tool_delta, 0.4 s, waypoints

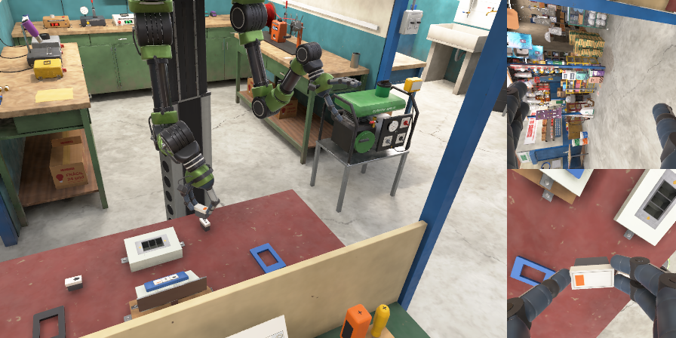R -133 700 872, 0 100 2, -88 -1 48, 40, tips 0 -29 145, 12 28 146, -12 29 147. L 353 471 1212, 65 26 -71, -17 97 19, 126, tips 0 75 145, 12 -74 147, -12 -74 147. Base. Camera 921, 2 54 84, 100 -4 0

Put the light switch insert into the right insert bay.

R568636576500499553485t500505499i500497500m500495499 L500500500 B500500500
